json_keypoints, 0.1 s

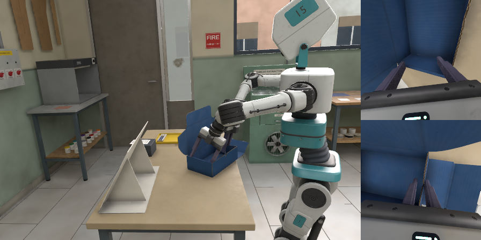R 434 12 850, 23 6 -97, -22 -97 -11, 22. L 489 231 868, 44 7 -90, -90 7 -43, 96. Base. Camera -14 1341 1427, 46 -84 -27, -88 -47 -5
{"right": {"points": [406.7, 4.5, 966.8, 438.7, 32.3, 852.6, 429.7, -8.3, 847.9]}, "left": {"points": [436.6, 222.4, 976.0, 437.0, 234.8, 843.3, 541.4, 226.3, 893.7]}, "base": [0.0, 0.0, 0.000]}

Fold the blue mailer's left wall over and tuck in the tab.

{"right": {"points": [402.0, -1.6, 1000.2, 434.7, 30.3, 887.3, 425.8, -10.1, 881.1]}, "left": {"points": [442.0, 225.9, 968.6, 431.8, 236.2, 836.3, 538.9, 228.5, 877.4]}, "base": [0.0, 0.1, 0.000]}
